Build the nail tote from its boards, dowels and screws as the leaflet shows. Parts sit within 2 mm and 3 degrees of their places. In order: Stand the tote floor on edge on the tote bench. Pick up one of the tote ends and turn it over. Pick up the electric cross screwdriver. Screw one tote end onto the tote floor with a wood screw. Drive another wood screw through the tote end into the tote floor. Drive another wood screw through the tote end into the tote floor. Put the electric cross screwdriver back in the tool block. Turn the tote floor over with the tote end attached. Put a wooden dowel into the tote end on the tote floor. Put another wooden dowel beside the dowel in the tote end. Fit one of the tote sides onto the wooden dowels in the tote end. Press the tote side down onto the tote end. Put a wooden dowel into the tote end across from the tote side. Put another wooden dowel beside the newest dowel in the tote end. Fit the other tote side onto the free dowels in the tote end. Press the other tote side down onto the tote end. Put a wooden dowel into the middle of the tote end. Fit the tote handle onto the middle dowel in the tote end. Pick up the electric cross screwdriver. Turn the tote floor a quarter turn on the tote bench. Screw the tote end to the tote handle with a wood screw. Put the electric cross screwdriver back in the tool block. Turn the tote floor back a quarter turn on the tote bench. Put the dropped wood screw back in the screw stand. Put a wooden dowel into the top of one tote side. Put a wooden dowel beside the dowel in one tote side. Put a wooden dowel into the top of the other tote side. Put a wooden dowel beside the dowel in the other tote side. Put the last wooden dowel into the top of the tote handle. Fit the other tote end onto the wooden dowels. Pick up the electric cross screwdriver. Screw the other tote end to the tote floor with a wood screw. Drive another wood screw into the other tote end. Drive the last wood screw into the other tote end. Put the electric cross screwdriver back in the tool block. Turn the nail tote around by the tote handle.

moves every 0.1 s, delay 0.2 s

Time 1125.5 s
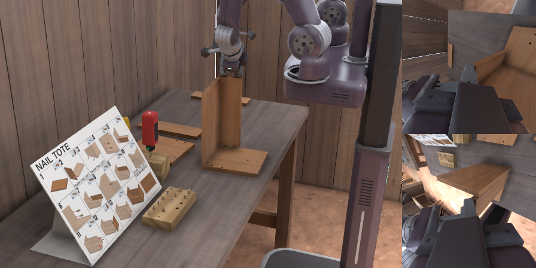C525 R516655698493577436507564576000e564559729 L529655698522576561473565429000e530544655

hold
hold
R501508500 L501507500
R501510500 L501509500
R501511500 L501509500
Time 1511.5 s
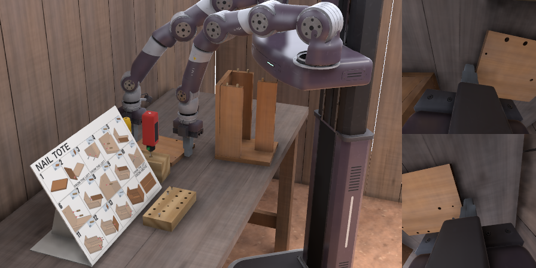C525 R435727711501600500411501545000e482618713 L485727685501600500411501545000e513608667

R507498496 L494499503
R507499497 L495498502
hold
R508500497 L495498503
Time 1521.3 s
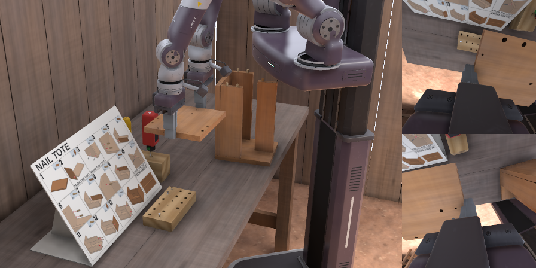C525 R497664640502600503536497593000e521549671 L477664591499600498536502593000e516549605

R496496492 B494502500
B493502499
B492502499
B491502500
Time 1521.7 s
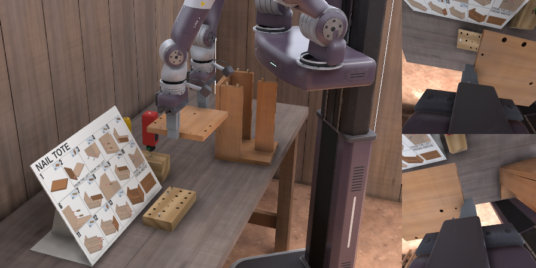C525 R499664640501600503536497593000e524549671 L480664591499600498536502593000e519548605

B491503500
B491502500
B490502499
B489503499
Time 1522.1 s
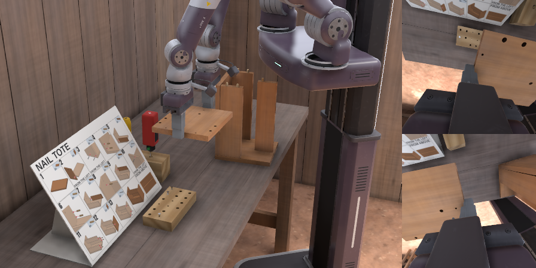C525 R503664640501600503536497593000e527549671 L483664591499600498536502593000e523548605

B489503499
B490503500
B490503500
B489503500
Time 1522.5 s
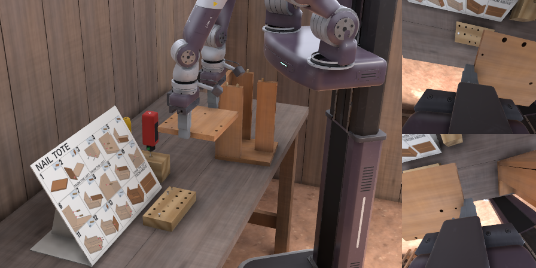C525 R508664641501600503536497593000e532549671 L488664591499600498536502593000e527548605

B490502500
B490502500
B491502499
B491502499
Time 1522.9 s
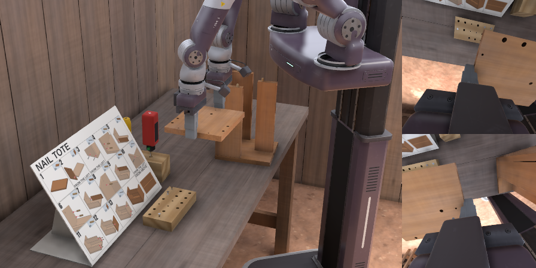C525 R512664640501600503536497593000e536549671 L492664591499600498536502593000e531548605

B493502500
B493502500
B494502500
B495501500
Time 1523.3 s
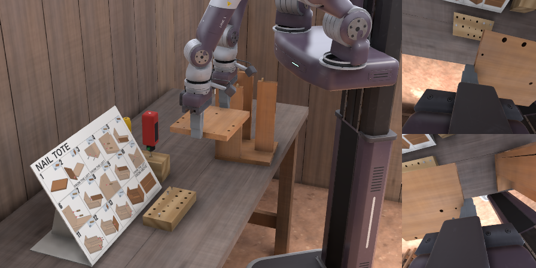C525 R516664641501600503536497593000e540549671 L496664591499600498536502593000e535549605

B497501500
B498501500
hold
hold
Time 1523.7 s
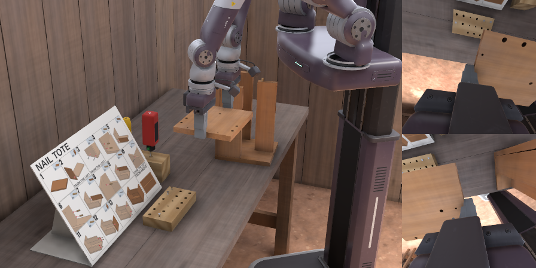C525 R518664641501600503536497593000e541549671 L498664591499600498536502593000e536549605

B499500500
B497500500
B496501500
B496501499
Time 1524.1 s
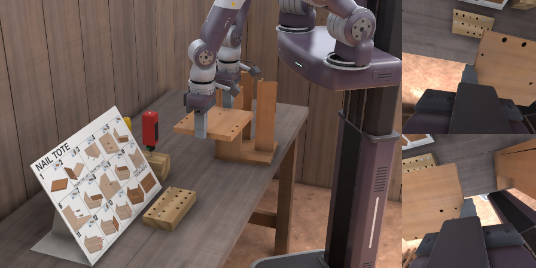C525 R518664641502600503536497593000e542549671 L498664591499600498536502593000e537548605

B495501499
B493502500
B492502500
B492502500
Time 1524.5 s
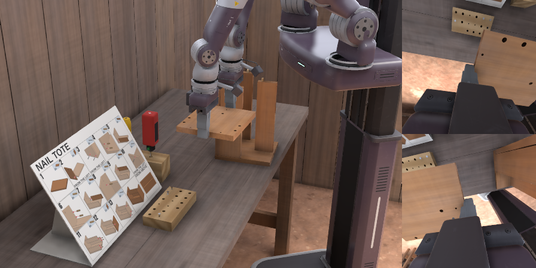C525 R520664641502600503536497593000e544549671 L500664592499600498536502593000e539548605

B492502500
B491503500
B490503499
B489503499
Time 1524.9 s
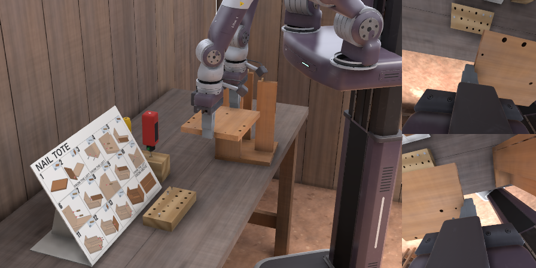C525 R524664641501600503536497593000e548549671 L503664591499600498536502593000e543548605

B489502500
B489502500
B490503500
B490503499
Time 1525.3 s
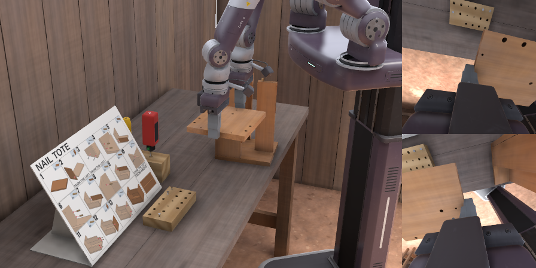C525 R528664641502600503537497593000e553549671 L508664591499600498536502593000e547548605

B490503499
B490503500
B490503500
B491502500
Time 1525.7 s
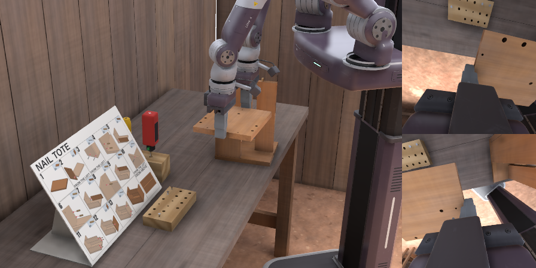C525 R532664641502600503537497593000e557549671 L512664592499600498537502593000e552549605

B492502499
B493502500
B494501500
B495501500
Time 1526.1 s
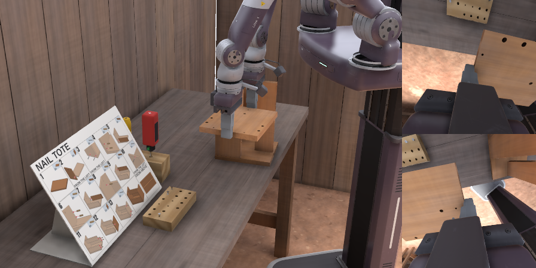C525 R536664641501600503537497593000e560549671 L516664592499600498537502593000e555549605

B495501500
hold
B498500500
B499501499
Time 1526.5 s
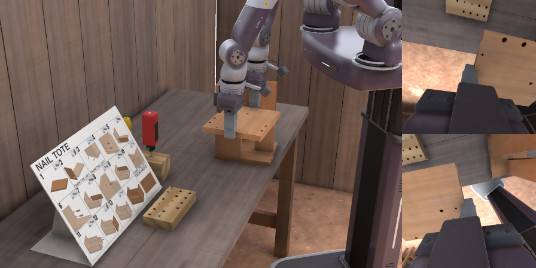C525 R538664641502600503537497593000e562549671 L518664592499600498537502593000e557549605

B495502499
B489503500
B487503500
hold
